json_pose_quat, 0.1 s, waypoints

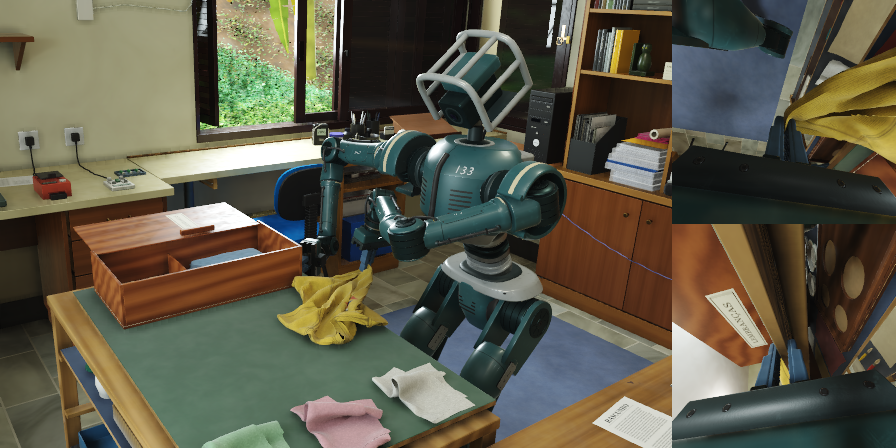R 339 -352 15, 87 49 -4, -4 0 -100, 12. L 195 -213 43, 8 -18 -98, 100 4 8, 4. Base. Camera 1302 1148 764, -56 -76 -32, -81 58 3
{"right": {"position": [0.339, -0.352, 0.015], "rotation": [0.603, -0.618, 0.368, -0.344], "gripper": 0.012}, "left": {"position": [0.195, -0.213, 0.043], "rotation": [0.095, 0.691, 0.716, -0.037], "gripper": 0.004}, "base": [0.000, 0.000, 0.000]}

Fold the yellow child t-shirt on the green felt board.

{"right": {"position": [0.350, -0.351, 0.022], "rotation": [0.603, -0.617, 0.367, -0.348], "gripper": 0.006}, "left": {"position": [0.184, -0.214, 0.046], "rotation": [0.087, 0.697, 0.711, -0.050], "gripper": 0.000}, "base": [-0.005, 0.000, 0.000]}
